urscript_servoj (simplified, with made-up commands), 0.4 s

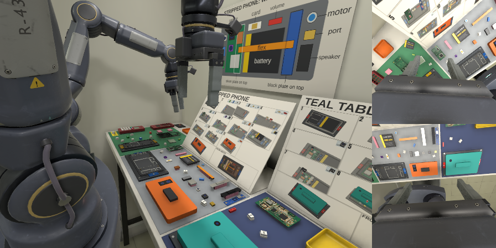R joints -20 1 7 100 -18 89 29, 339 -166 295, 0 0 -100, 0 -100 0, 110. L joints -5 20 0 92 -14 62 -37, 495 206 188, 13 -15 -98, -72 -70 1, 66. Torso joints 458. Base. Camera 114 -512 348, 48 83 -28, 87 -50 3
right: servoj([-0.3521, 0.0132, 0.1171, 1.7445, -0.3118, 1.5486, 0.5022])
right: rq_move(0)
left: servoj([-0.0801, 0.3487, 0.0030, 1.6065, -0.2377, 1.0774, -0.6378])
left: rq_move(102)
set_torso([0.458])
set_base([0.000, 0.000, 0.0000])

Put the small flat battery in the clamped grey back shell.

right: servoj([-0.3526, 0.0128, 0.1175, 1.7448, -0.3119, 1.5495, 0.5030])
left: servoj([0.1488, 0.6017, 0.0444, 1.3982, -0.1516, 0.9952, -1.0994])
left: rq_move(137)
set_base([0.000, 0.000, -0.0005])
